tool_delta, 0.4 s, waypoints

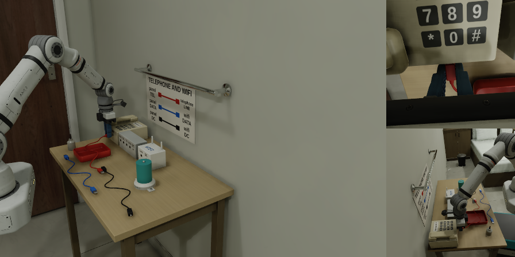R -412 551 1466, 0 100 0, 59 0 -81, 14. Base. Camera 598, 0 33 94, 100 -1 0

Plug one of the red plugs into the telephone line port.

R510500500500500500486 B500500500
